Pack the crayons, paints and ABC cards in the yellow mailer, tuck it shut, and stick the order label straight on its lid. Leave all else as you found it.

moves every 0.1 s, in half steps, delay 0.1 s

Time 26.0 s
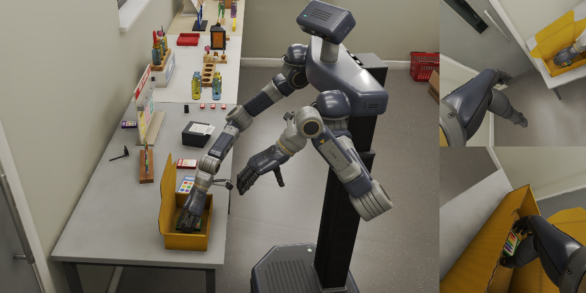C533 R471790560458591503493500400075t515502625i522594625m504590626r488591622l473589609e522731656 L530695498500600500600500509096t515512623i521394624m504394625r487393622l472396602e606701487

R500496502
R500480502i500497500
R500460502
R502438502
R503424506t500497500i500504500m500504500r500504500l499507498
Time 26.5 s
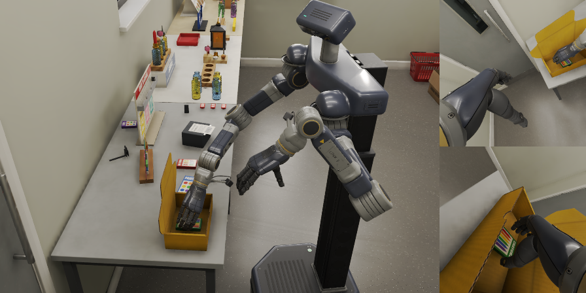C533 R471785560458591503493500400073t516502625i521590625m504590626r488591622l473589609e521730656 L530695498500600500600500509096t515512623i521394624m504394625r487393622l472396602e606701487

R502424524t500495500i500506500m500506500r500506500e480478526
R502432544r500505500l499507497
R503456576
R504482600
R503498612
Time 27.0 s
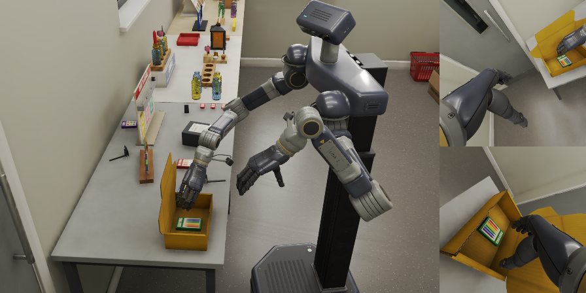C533 R471768573458591503493500400084t515497624i521596625m504596626r488597622l473594608e519727667 L530695498500600500600500509096t515512623i521394624m504394625r487393622l472396602e606701487

R503502616e541518589
R505504616e544512584
R505504614
R503506614
R501506614
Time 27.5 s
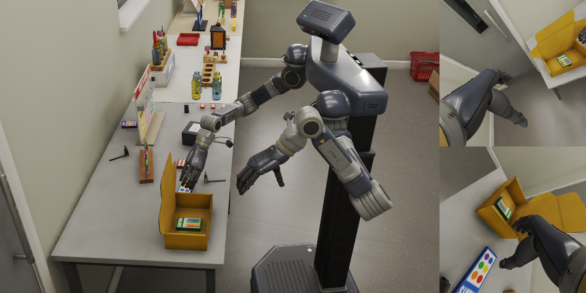C533 R472769607458591503493500400084t515497624i521596625m504596626r488597622l473593608e535734695 L530695498500600500600500509096t515512623i521394624m504394625r487393622l472396602e606701487

R501506614
R499506615e555496555
R495508615502502498500e549490550
R493510613
R484512608500500498500
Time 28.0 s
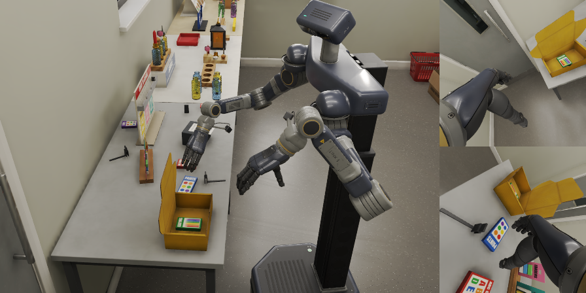C533 R471771638459591503493500400084t515497624i521596625m504596626r488597622l473593608e551734709 L530695498500600500600500509096t515512623i521394624m504394625r487393622l472396602e606701487

R477514601
R474516585
R474516567
R478512546
R485508530e490490505
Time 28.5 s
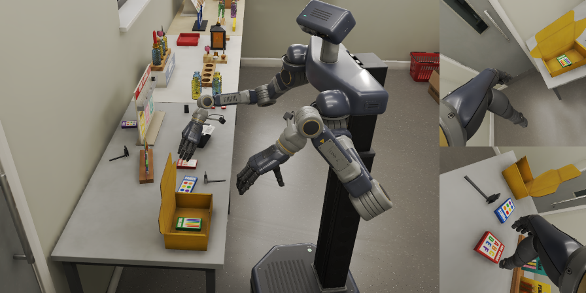C533 R464775659459591503493500400084t515497624i521596625m504596626r488597622l473593608e554732712 L530695498500600500600500509096t515512623i521394624m504394625r487393622l472396602e606701487

R494504517
hold
R502500500500502500500
hold
hold
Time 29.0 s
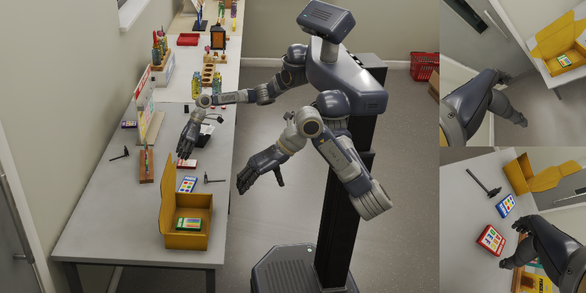C533 R463776661459591503492500400084t515497624i521596625m504596626r488597622l473593608e554731713 L530695498500600500600500509096t515512623i521394624m504394625r487393622l472396602e606701487

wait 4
R502498500
hold
hold
hold
R502518500t500501500i499498500r500496500l500501500
R502536500t500506501i499496501m500499500r500493500l500498501
R502544500t500503500i500496500m500497500r500498500
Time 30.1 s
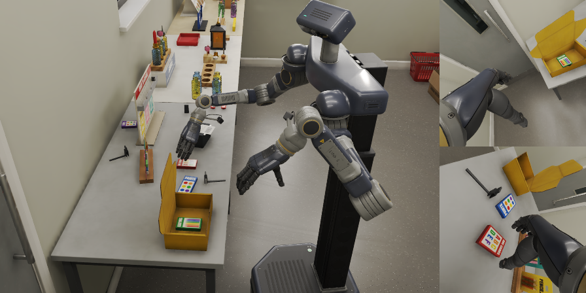C533 R463777661459591503492500400084t515497624i521595625m504596626r488596622l473593608e554732713 L530695498500600500600500509096t515512623i521394624m504394625r487393622l472396602e606701487

R502544500t499504500i500495500m500496500r500497500
R502538500m500495500
R504532500t500503500m500496500
R502526502t500503500i500498500m500499500
R502520500t500501500i501500500m500499500
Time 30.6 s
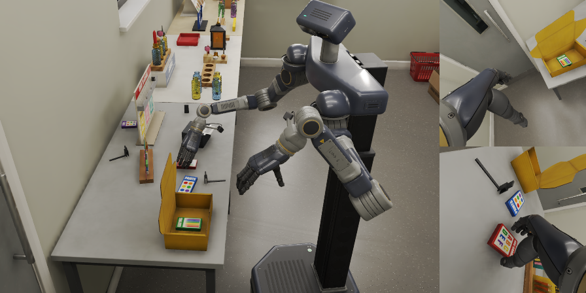C533 R463789661459591503492500400072t515503625i521589625m504590626r488591622l473591608e555737708 L530695498500600500600500509096t515512623i521394624m504394625r487393622l472396602e606701487

R502510500t500502500i500499500m500499500
Rt500500499i500501500
hold
Rt500502500i500495500m500496500r500496500l500496501
Rt500511500i500488500m500488500r500488500l500488501
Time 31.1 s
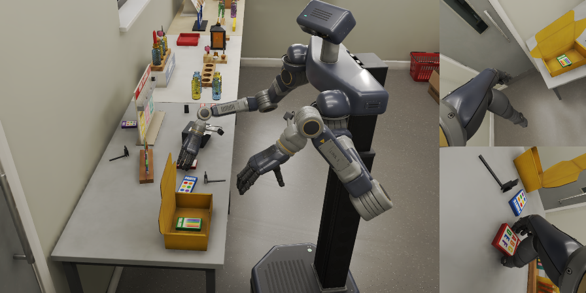C533 R463791661459591503492500400070t515505624i521588625m504590626r488591622l473591608e555737708 L530695498500600500600500509096t515512623i521394624m504394625r487393622l472396602e606701487

Rt500513500i500488500r500488500l500488500
Rt500512500i501489500m500489500r500489500l500491499
Rt500502500i501499500m500500499r500496500l500499500
Rt500506500i501498500m500500499
Rt500511499i500496500m500499499
